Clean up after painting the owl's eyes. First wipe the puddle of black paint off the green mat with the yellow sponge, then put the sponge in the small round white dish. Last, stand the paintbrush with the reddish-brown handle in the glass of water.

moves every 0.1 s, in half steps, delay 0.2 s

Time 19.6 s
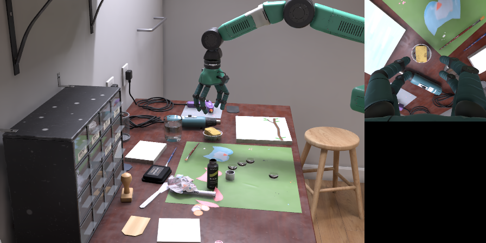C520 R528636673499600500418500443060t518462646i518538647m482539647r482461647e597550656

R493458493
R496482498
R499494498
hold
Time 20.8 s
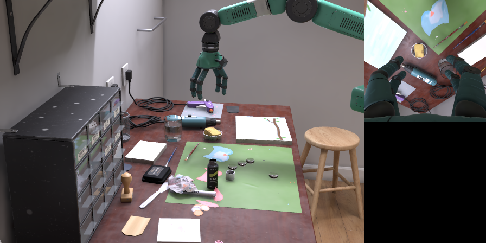C520 R526624670500600500418500443101t518441650i518558649m482559649r482442649e598546654

hold
Rt500499499
R499500498500502500500t500506499i500494500m500495499r500505499
R495502492500506500500t500512500i500488500m500489500r500511500
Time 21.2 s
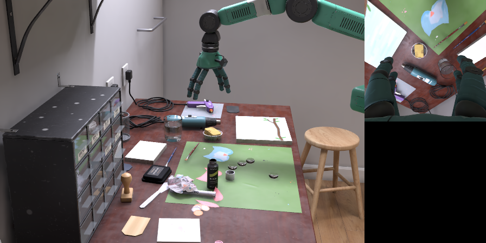C520 R526624670500600500418500443126t518425647i518574647m482573647r482427647e598546654

R490502480500510500500t500512500i500489500m500489500
R481502462498518501500t500510500i500490500m500489500r500511500
R473504446498528504500t500506499i500489499m500489499r500510499
R468512437498534504500t500505499i500489499m500490499r500510499
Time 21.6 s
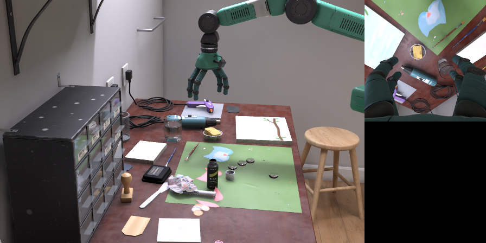C520 R524624668500600500415500448109t518438647i518563647m482562647r482437647e597547653

R469518439499538506500t500505500i500489500m500489500r500511500
R476530449499540506500t500507500i500488497m500488497r500512498
R483542461499538506500t500508500i500487493m500487493r500512494
R490560476499538506500t500508500i500487489m500487488r500512489
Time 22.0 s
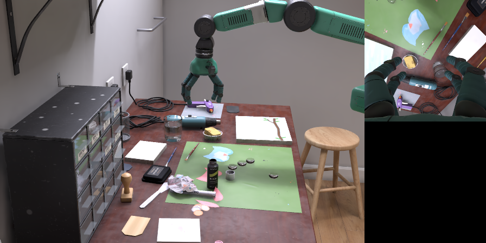C520 R518627655496600499404496471089t518445646i518550646m482550646r482450647e595552646

R494572487500538504500t500508499i500487487m500487487r500513486
R500580496500538504500t500508495i500489490m500489490r500511489
R502582499499538506500t500509492i500490495m500489495r500511494
R503582498499538506500t500510488i500491498m500491498r500510498
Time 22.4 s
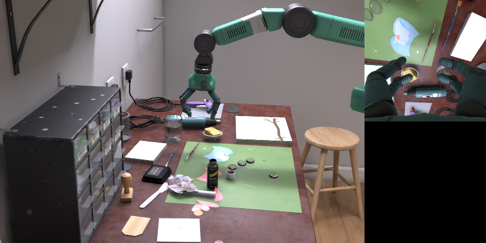C520 R516642651492600501400492502058t518457645i518531632m482531632r482469632e593557643

R503576498500536504500t500512489i500488500m500489500r500512500
R502564499502528503500t500510492i500495500m500495500r500505500
R498548501502518503500t500508496i500495500m500495500r500505500
R495536503501508502500t500508499i500497500m500497500r500503500
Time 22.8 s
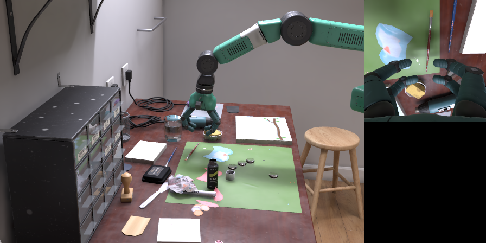C520 R517658650490599503404490526033t518470632i518520631m482520631r482480631e591564642

R493532507
R494528509t500505500r500502500
R494522506t500505500
R495512503t500505500
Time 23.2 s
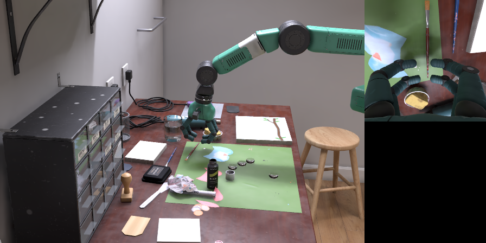C520 R515664651490599504405489530023t518478631i518517631m482517631r482483631e591569642

Rt500501499i500497499m500497499r500503499
Rt500502498i500494497m500494497r500506497
Rt500501500i500500499m500500501r500499500
Ri500502501m500502501r500498501
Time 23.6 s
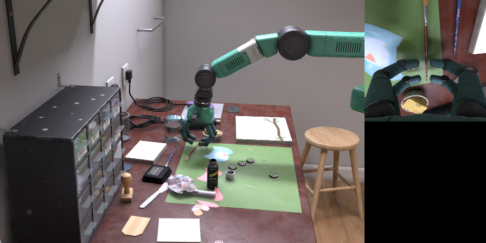C520 R515666652490599504405489530018t518482630i518516631m482516630r482484630e590574643

Rt500501501
hold
hold
R501502502
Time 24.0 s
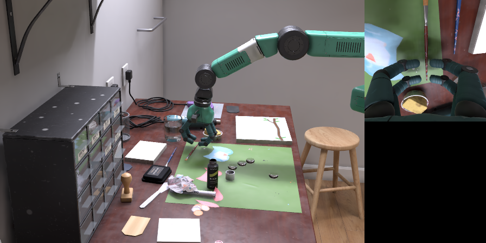C520 R515666652489599504405489530017t518483631i518516631m482516631r482484631e590574643

R499504503
R498508504
R495510503
R496510505
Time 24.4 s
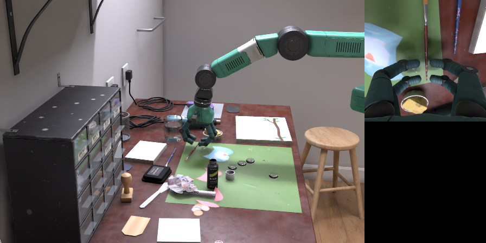C520 R515667652489599504405489530017t518483631i518516631m482516631r482484631e590574643

R498510504
R498510504
R498510501
R498510501
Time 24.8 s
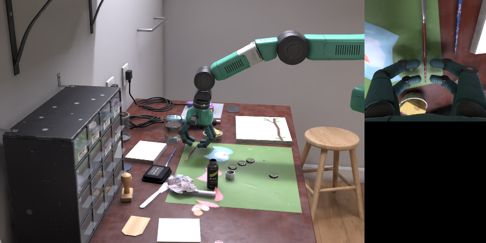C520 R514669653489599504405489530017t518483631i518516631m482517631r482484631e590578643

R500510500
R500512500
R500512500
R500510500
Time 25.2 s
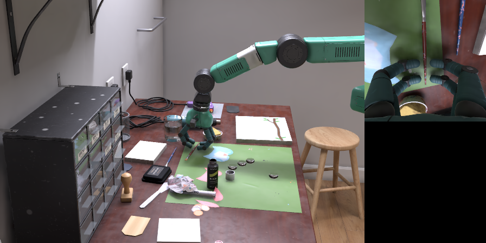C520 R514671653489599504405489530017t518483631i518516631m482517631r482484631e590580643

R500500500
hold
hold
hold
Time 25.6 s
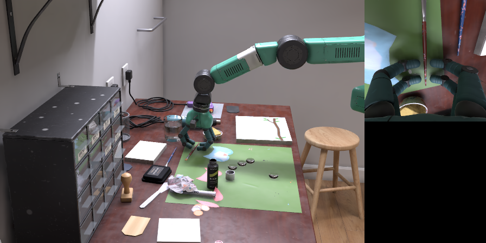C520 R514671653489599504405489530017t518484630i518516631m482517631r482484630e590581643

hold
hold
hold
R500502500t500506500i500495500m500495500r500505500
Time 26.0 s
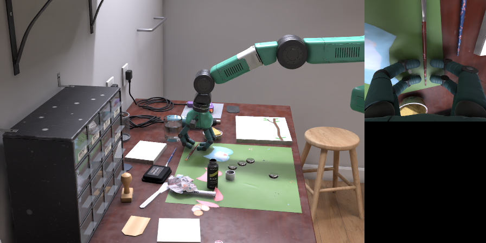C520 R514671653489599504405489530017t518484630i518516631m482517631r482484631e590581643

hold
Ri500495500m500495500r500505500
Rt500503500i500495500m500495500r500505500
Rt500503500i500495500m500495500r500505500
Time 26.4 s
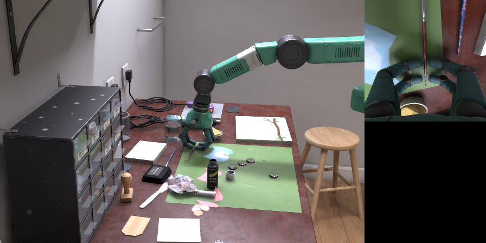C520 R514671653489599504405489530008t518489630i518513631m482513631r482487631e590581643

Ri500495500m500495500r500505500
Rt500503500i500495500m500495500r500505500
Rt500500499i500498498m500498499r500501499
Rt500502498i500495496m500496497r500504497
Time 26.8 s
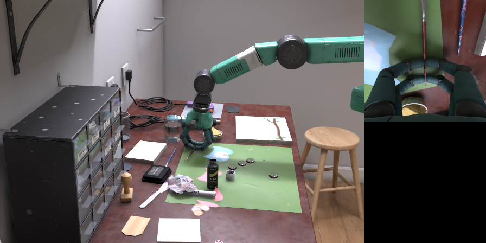C520 R514671653489599504405489530001t518491631i518508631m482508631r482492631e590581643

Ri500494495m500495495r500506495
Rt500503498i500493496m500494496
Rt500504498m500493496r500508496
Rt500504497i500492495m500492495r500508495
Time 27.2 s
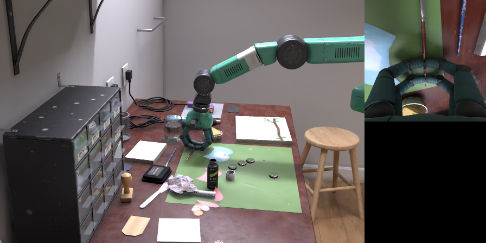C520 R514671653489599504405489530000t518491630i518508630m482507630r482492631e590581643

Rt500505497i500491495r500509494
hold
hold
R502492499
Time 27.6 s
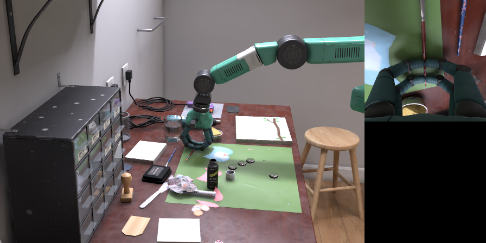C520 R514671653489599504405489530000t518491630i518508630m482507630r482492630e590581643

R504484500
R507476500502498499500
R510472501506494499500
R514462500511486495500
